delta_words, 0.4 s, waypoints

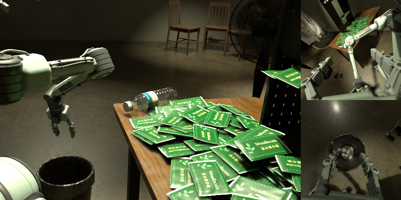R -347 659 1283, 6 91 42, 99 0 -13, 60. L -414 92 1098, 81 44 -40, -53 24 -81, 116. Camera 1161, 2 35 94, 100 -6 0

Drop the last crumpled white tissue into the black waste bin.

R left 4 up 45 near 26 tipaway 0 open 40
